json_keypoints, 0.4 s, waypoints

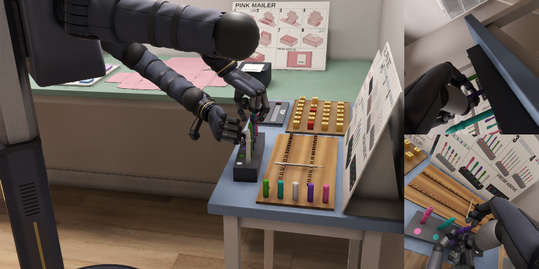R 448 -261 131, -1 0 -100, 68 -73 0, 20, tips 16 29 124, 24 64 125, 6 64 125, -10 41 63, -21 39 58. L 445 -260 67, 70 -67 -26, 69 72 1, 0, tips 16 -36 124, 16 -55 125, 7 -45 62, -10 -43 56, -22 -42 51. Base. Camera -205 -1308 615, 40 83 -39, 89 -45 -5
{"right": {"points": [448.8, -260.7, 250.5, 434.5, -246.3, 130.6, 461.8, -275.5, 130.5], "thumb": [15.5, 29.3, 124.5], "index": [23.9, 64.4, 125.3], "middle": [6.1, 64.3, 125.4], "ring": [-9.6, 40.7, 62.9], "little": [-21.5, 39.0, 58.5]}, "left": {"points": [360.9, -180.2, 97.5, 451.9, -252.7, 66.6, 438.1, -267.2, 66.5], "thumb": [15.5, -36.1, 123.6], "index": [16.0, -55.4, 125.5], "middle": [6.9, -44.8, 62.4], "ring": [-10.2, -43.0, 56.2], "little": [-22.0, -41.6, 50.6]}, "base": [0.0, 0.0, 0.000]}

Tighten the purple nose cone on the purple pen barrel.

{"right": {"points": [446.8, -262.1, 250.7, 426.4, -263.0, 130.7, 466.6, -262.1, 130.6], "thumb": [15.6, 29.2, 124.5], "index": [23.9, 64.5, 125.3], "middle": [6.0, 64.8, 125.9], "ring": [-9.6, 40.7, 65.5], "little": [-21.4, 39.1, 59.2]}, "left": {"points": [360.5, -180.8, 97.4, 451.8, -253.0, 66.5, 437.7, -267.9, 66.4], "thumb": [17.6, -51.5, 118.1], "index": [19.0, -39.9, 119.0], "middle": [6.8, -44.5, 63.2], "ring": [-10.6, -42.4, 56.0], "little": [-21.6, -41.7, 50.5]}}
